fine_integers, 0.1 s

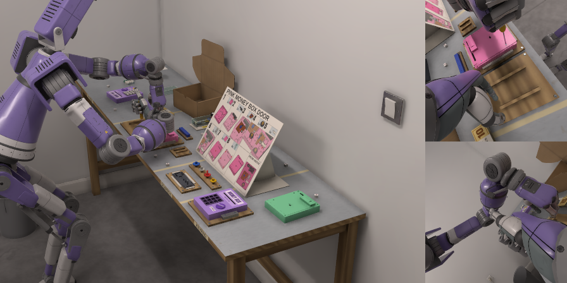R 374 -26 163, -84 54 4, 54 84 9, 0, tips 66 95 80, 23 44 59, 5 42 51, -12 41 48. L 531 81 68, -5 57 -82, -8 82 57, 18, tips 15 -24 124, 15 -70 125, 7 -43 74, -10 -40 66. Base. Camera -324 -2287 1122, 40 81 -44, 90 -44 0
37431,-2574,16269,-3698,-15129,-5206,0,6587,9466,7995,2271,4374,5895,548,4220,5061,-1248,4148,4756,53059,8128,6794,1387,-29691,-9373,1767,1484,-2377,12423,1539,-6960,12543,653,-4328,7435,-989,-3994,6621,0,0,0

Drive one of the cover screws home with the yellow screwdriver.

37252,-2486,15776,-3715,-15078,-5192,0,6470,9537,7992,2317,4785,5633,507,4665,5224,-1261,4406,4674,53056,8132,6815,1386,-29690,-9373,1802,1472,-2374,12420,1543,-6868,12539,650,-4337,7454,-986,-3999,6553,16,-7,-1
